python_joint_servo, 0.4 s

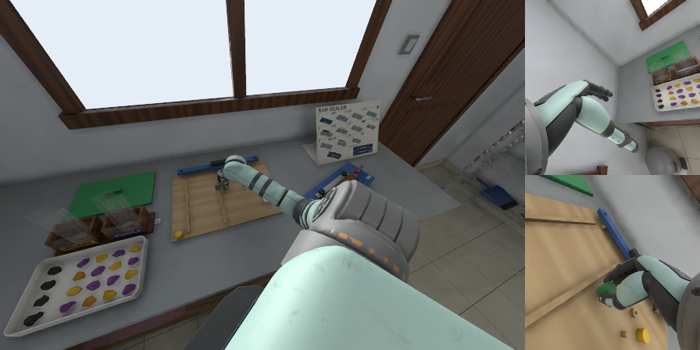R joints 15 31 -2 92 40 -79 47, 503 -380 844, 0 0 -100, 97 -26 0, 17, tips 13 23 104, 21 52 106, 5 54 105. L joints 13 130 20 107 143 -83 55, 387 328 1344, 0 0 -100, -100 0 0, 81, tips 13 10 103, 18 -89 104, 3 -90 105. Torso joints 318. Base. Head -52 44. Camera 71 -65 1449, 40 -57 -72, -79 -62 4
right.servo_j([0.253, 0.541, -0.041, 1.608, 0.693, -1.381, 0.814])
right.gripper.move(0.017)
right.move_thumb(0.013, 0.023, 0.104)
right.move_index(0.021, 0.052, 0.106)
right.move_middle(0.005, 0.054, 0.105)
left.servo_j([0.222, 2.271, 0.355, 1.866, 2.498, -1.442, 0.969])
left.gripper.move(0.081)
left.move_thumb(0.013, 0.010, 0.103)
left.move_index(0.018, -0.089, 0.104)
left.move_middle(0.003, -0.090, 0.105)
torso.move(0.318)
base.move(0.000, 0.000, 0.000)
head.move(-0.906, 0.767)

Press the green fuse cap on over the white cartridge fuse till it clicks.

right.servo_j([0.072, 0.589, 0.082, 1.899, 0.807, -1.570, 0.919])
right.gripper.move(0.002)
right.move_thumb(0.014, 0.030, 0.103)
right.move_index(0.019, 0.047, 0.105)
right.move_middle(0.005, 0.051, 0.104)
left.servo_j([0.225, 2.270, 0.355, 1.867, 2.498, -1.444, 0.970])
